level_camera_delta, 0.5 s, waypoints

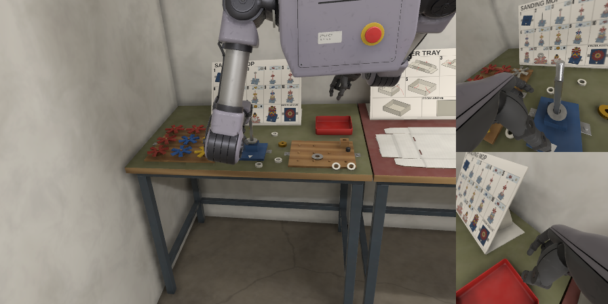R 415 590 1530, -35 93 -12, -23 4 97, 18, tips 14 24 124, 23 70 125, 5 43 74, -11 40 66, -27 38 59. L -19 636 1298, 38 92 14, 43 -4 -90, 66, tips 15 9 124, 26 -102 125, 5 -43 74, -11 -40 66, -27 -38 59. Base. Camera 1494, -5 47 88, 100 10 0

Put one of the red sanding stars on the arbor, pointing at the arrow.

R500500500500500500499t500500500i500500500m500500499r500500500l500500500 L480500522500494500494t500495500i499506500m500500500r500500500l500500500 B500500500
